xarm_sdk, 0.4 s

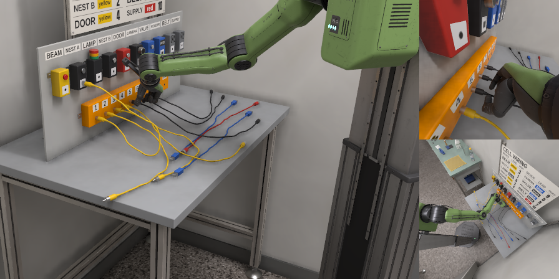R 396 -655 80, 28 -31 -91, -77 -64 -2, 7, tips 17 31 106, 18 64 108, 7 43 74, -10 40 66. Base. Camera 898 922 676, -41 -82 -40, -91 42 6
arm.set_servo_cartesian([395.7, -654.6, 80.2, -178.5, -24.7, -50.8])
arm.set_gripper_position(65)
arm.move_thumb(17.5, 31.0, 106.5)
arm.move_index(17.6, 63.7, 108.2)
arm.move_middle(6.5, 43.0, 73.8)
arm.move_ring(-9.7, 40.4, 66.3)
base.move(0.0, 0.0, 0.0)

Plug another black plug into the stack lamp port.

arm.set_servo_cartesian([352.2, -647.9, 121.0, -190.1, -20.7, -41.1])
arm.set_gripper_position(97)
arm.move_thumb(17.5, 28.0, 106.5)
arm.move_index(17.6, 65.7, 108.2)
arm.move_middle(6.5, 43.1, 74.0)
arm.move_ring(-9.7, 40.4, 66.4)
